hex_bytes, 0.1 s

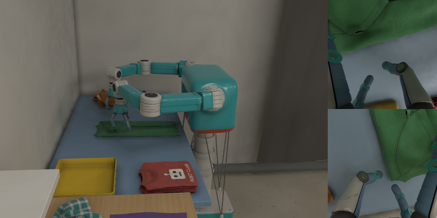R -274 683 1647, -1 100 -1, -82 -1 -57, 30, tips 0 -8 123, 97 0 107, 0 35 123, -98 0 106. L -203 691 1425, 0 100 -1, 84 0 55, 30, tips 0 8 123, 99 0 106, 0 -35 124, -98 0 106. Base. Camera 786, 2 38 92, 100 -4 0

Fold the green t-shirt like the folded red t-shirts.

7E482F82B80480483AC388008008008008008008008008008008008008707B682B8107FE848C38800800800800800800800800800800800800800800800
